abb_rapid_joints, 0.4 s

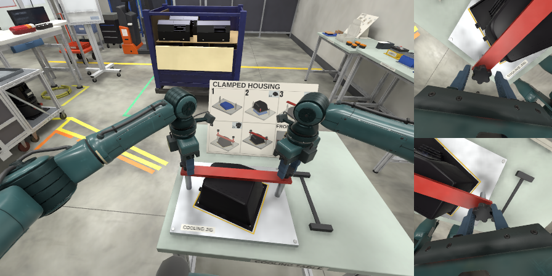R joints 66 61 -70 106 79 -93 -157, 437 -301 139, -1 -1 -100, 34 -94 0, 37. L joints 70 5 -69 71 64 -100 163, 509 -12 140, 0 0 -100, -97 -24 0, 56. Torso joints 476. Base. Head -9 40. Camera 114 -13 564, 76 -12 -64, -15 -99 0
T_ROB_R: MoveAbsJ [66.3,60.5,-70.0,105.8,78.9,-93.1,-156.8], vmax, fine, tool0;
T_ROB_R: g_MoveTo 36.8;
T_ROB_L: MoveAbsJ [70.0,4.8,-68.8,70.7,64.4,-100.3,163.4], vmax, fine, tool0;
T_ROB_L: g_MoveTo 55.9;
Set_torso [476.1];
Set_base [0.0,0.0,0.0];
Set_head [-8.7,39.5];

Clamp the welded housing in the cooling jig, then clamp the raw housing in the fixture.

T_ROB_R: MoveAbsJ [66.0,60.4,-70.1,105.7,78.8,-92.7,-156.8], vmax, fine, tool0;
T_ROB_R: g_MoveTo 25.8;
T_ROB_L: MoveAbsJ [69.8,5.0,-68.9,70.8,64.3,-100.1,163.4], vmax, fine, tool0;
Set_base [-0.2,0.1,0.0];
